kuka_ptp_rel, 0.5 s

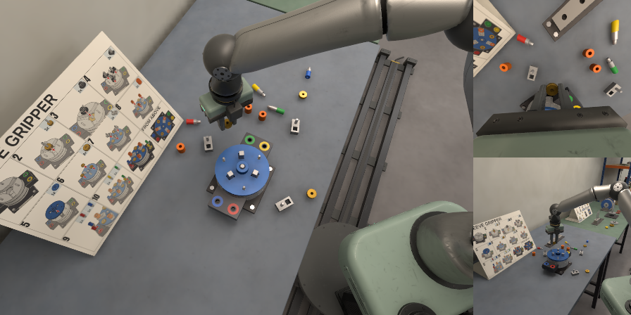R joints -10 46 45 88 -36 61 -127, 489 365 101, 1 0 -100, 19 -98 0, 23. Torso joints 523. Base. Camera 155 464 686, 37 -14 -92, -34 -94 1

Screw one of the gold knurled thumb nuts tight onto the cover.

PTP_REL {A1 -0.20, A2 -1.77, A3 10.66, A4 6.69, A5 -4.35, A6 2.51, A7 -27.57}
GRIP(0.0)
